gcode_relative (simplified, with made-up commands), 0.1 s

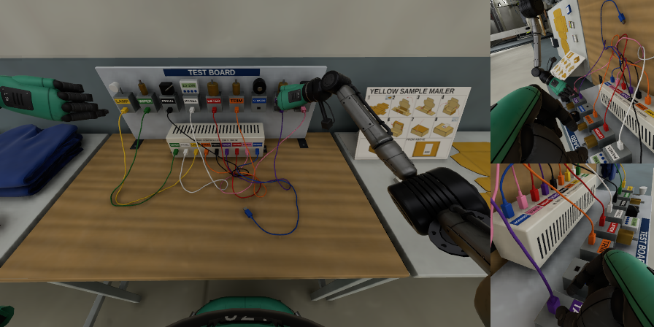R 720 -147 230, 79 -4 -61, -5 99 -13, 8, tips 19 31 123, 15 64 125, 6 44 63, -10 43 56, -22 42 51. L 492 358 349, 83 -27 -49, 34 94 6, 12, tips 16 -28 124, 15 -65 126, 6 -43 74, -10 -40 66, -21 -39 59. Base. Head 0 43. Camera 110 0 566, 69 0 -73, 0 -100 0

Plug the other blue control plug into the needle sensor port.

T1 G91 G1 X-18.9 Y0.5 Z4.3 A0.7 B-0.1 C-0.5 S10.5
T1 M100 (thumb) -0.9 -0.6 0.2
T1 M100 (index) -0.5 1.1 0.1
T1 M100 (middle) 0.0 -0.3 1.8
T1 M100 (ring) 0.0 -2.0 1.4
T2 G91 G1 X0.0 Y0.0 Z0.0 A0.0 B0.0 C0.0 S11.7
